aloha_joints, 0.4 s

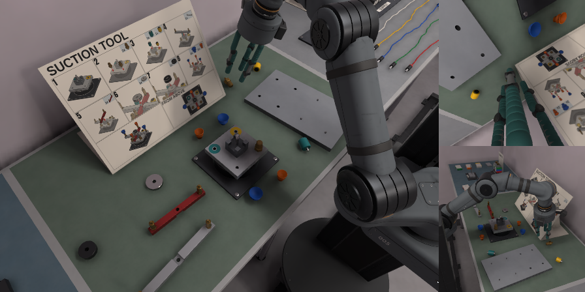R joints 45 70 43 57 -11 88 110, 26 -587 90, 17 -21 -96, 95 28 10, 41. Torso joints 673. Camera 550 -136 675, -41 -41 -82, -71 70 0
[0.789, 1.222, 0.742, 0.994, -0.193, 1.531, 1.921, 0.32, 0.673]

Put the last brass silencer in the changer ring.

[0.751, 1.287, 0.855, 0.919, -0.123, 1.459, 1.859, 0.32, 0.676]
